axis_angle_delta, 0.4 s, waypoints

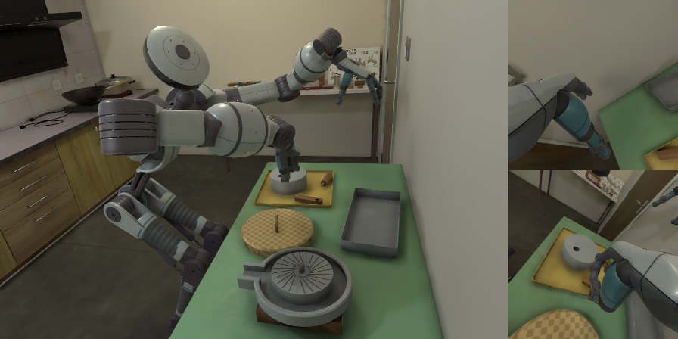R 582 -101 119, 0 0 -100, 16 99 0, 0, tips 24 51 131, 32 64 133, 9 55 80. L 798 230 307, 0 0 -100, -100 0 0, 119, tips 22 14 152, 30 -130 154, 6 -130 154. Camera 841 -1159 678, -31 85 -42, 95 29 -10

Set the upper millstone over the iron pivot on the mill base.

right position: -2.9 10.0 -1.2; rotation: 0.04 0.03 1.00 11.2; thumb: 0.0 -0.2 0.0; index: -0.3 0.2 0.1; middle: 0.0 0.0 0.2
left position: 0.0 0.0 0.0; rotation: -0.28 -0.13 -0.95 0.3
